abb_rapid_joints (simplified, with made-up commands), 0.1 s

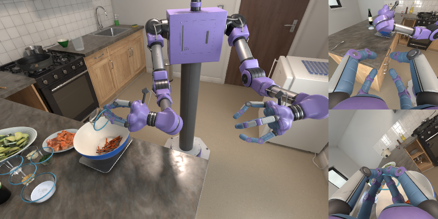R joints 39 -3 66 -52 -135 -60, 611 -484 1148, -30 -95 10, -8 -8 -99, 2, tips 0 -11 178, 11 -1 178, 0 11 179, -10 2 179. L joints 50 4 55 -151 129 -169, 714 55 1093, -10 -94 -34, -73 -17 67, 61, tips 0 40 179, 40 1 178, 0 -40 179, -40 0 178. Camera 1195 -276 1579, -79 4 -61, 8 100 -4
T_ROB_R: MoveAbsJ [38.9,-2.7,66.4,-52.4,-135.4,-60.5], v10, fine, tool0;
T_ROB_R: g_MoveTo 2.2;
T_ROB_R: Set_thumb [0.0,-10.7,178.2];
T_ROB_R: Set_index [11.4,-0.6,178.1];
T_ROB_R: Set_middle [0.2,11.1,178.7];
T_ROB_R: Set_ring [-10.1,2.0,178.8];
T_ROB_L: MoveAbsJ [50.5,4.3,55.4,-150.8,129.2,-168.9], v10, fine, tool0;
T_ROB_L: g_MoveTo 60.7;
T_ROB_L: Set_thumb [0.0,40.0,178.8];
T_ROB_L: Set_index [39.8,0.5,178.4];
T_ROB_L: Set_middle [-0.3,-40.3,179.0];
T_ROB_L: Set_ring [-39.8,-0.4,178.3];

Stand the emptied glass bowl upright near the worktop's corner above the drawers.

T_ROB_R: MoveAbsJ [41.9,-4.6,67.4,-44.3,-137.6,-58.4], v400, fine, tool0;
T_ROB_R: g_MoveTo 0.0;
T_ROB_R: Set_thumb [-1.0,10.3,163.4];
T_ROB_R: Set_index [-17.7,3.4,157.9];
T_ROB_R: Set_middle [0.0,-23.1,153.6];
T_ROB_R: Set_ring [22.9,-0.3,152.8];
T_ROB_L: Set_index [40.0,0.5,178.5];
T_ROB_L: Set_middle [-0.8,-40.2,179.0];
T_ROB_L: Set_ring [-39.7,-0.2,178.2];
